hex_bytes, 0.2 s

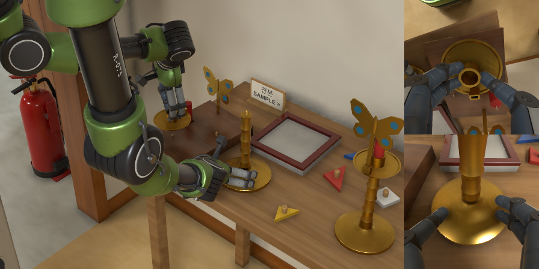R 65 1033 1215, 58 56 59, 76 -10 -64, 65, tips 0 -41 146, 12 40 146, -12 40 147. L -96 946 1353, 3 100 -5, -43 6 90, 20, tips 0 18 144, 12 -19 146, -12 -19 146. Base. Camera 1823, -1 60 80, 100 2 0

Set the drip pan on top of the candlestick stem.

8008008008008008006DA8008008008008008008008008007516E16517FF80289EF598007F07F380080C7F480080D7F3800800800
